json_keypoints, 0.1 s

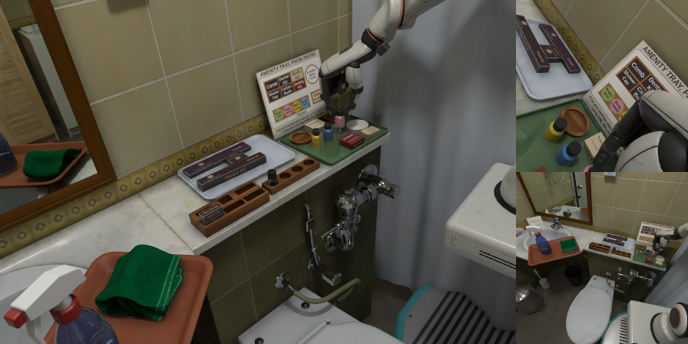R 560 22 78, 1 0 -100, 93 36 1, 5, tips 22 46 177, 22 83 178, 9 63 91, -14 59 81, -31 59 73. Base. Camera -34 878 577, 63 -55 -55, -71 -69 -12
{"arm": {"points": [559.4, 22.3, 198.0, 548.5, 17.1, 77.9, 572.2, 26.4, 78.1], "thumb": [21.6, 45.9, 176.6], "index": [22.4, 82.8, 178.4], "middle": [9.3, 62.7, 90.8], "ring": [-14.1, 58.5, 81.0], "little": [-30.7, 58.6, 72.9]}, "base": [0.0, 0.0, 0.000]}

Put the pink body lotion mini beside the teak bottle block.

{"arm": {"points": [553.4, 31.6, 240.1, 544.9, 27.4, 120.0, 563.5, 34.8, 120.1], "thumb": [22.5, 57.5, 173.6], "index": [24.2, 71.0, 174.6], "middle": [9.3, 63.6, 89.7], "ring": [-14.2, 60.5, 79.3], "little": [-30.6, 59.4, 72.3]}, "base": [-0.2, 0.0, 0.000]}
